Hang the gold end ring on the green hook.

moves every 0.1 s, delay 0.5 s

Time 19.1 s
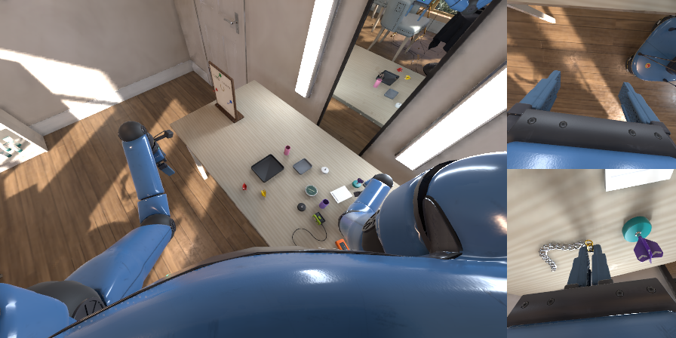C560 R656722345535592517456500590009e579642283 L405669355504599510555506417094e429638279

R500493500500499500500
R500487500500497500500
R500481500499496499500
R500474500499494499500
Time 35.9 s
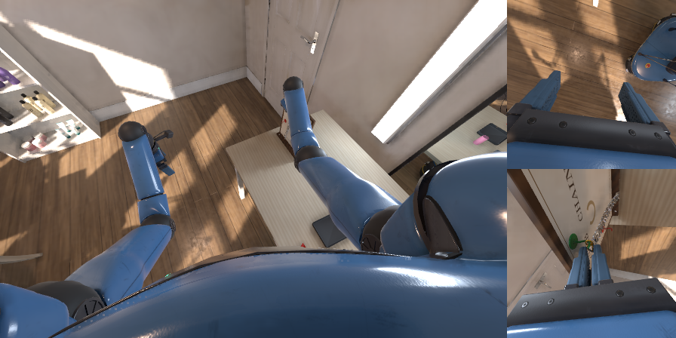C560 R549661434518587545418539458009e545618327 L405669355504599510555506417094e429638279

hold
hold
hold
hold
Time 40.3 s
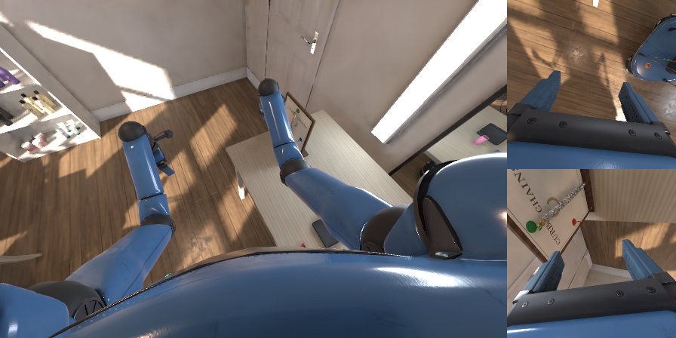C560 R524655421518587546418539458094e534624320 L405669355504599510555506417094e429638279

hold
hold
hold
hold
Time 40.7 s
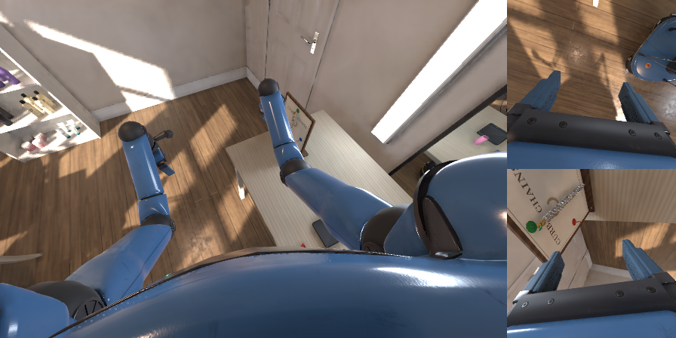C560 R524655421518587546418539458094e534624319 L405669355504599510555506417094e429638279

hold
hold
hold
hold
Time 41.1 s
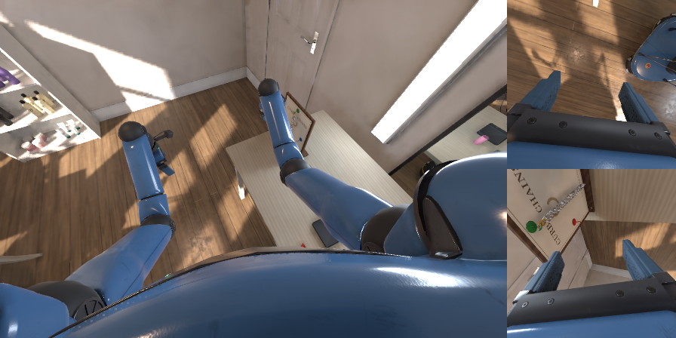C560 R524655421518587546418539458094e534624319 L405669355504599510555506417094e429638279

hold
hold
hold
hold
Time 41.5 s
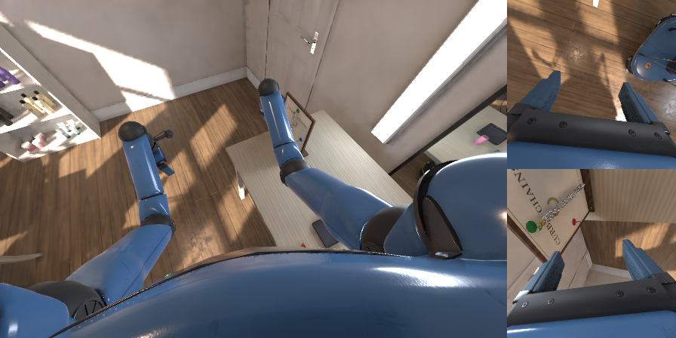C560 R524655421518587546418539458094e534624319 L405669355504599510555506417094e429638279

hold
hold
hold
hold
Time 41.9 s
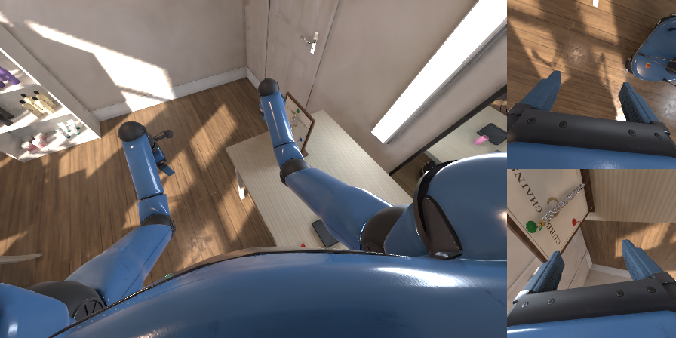C560 R524655421518587546418539458094e534624319 L405669355504599510555506417094e429638279

done
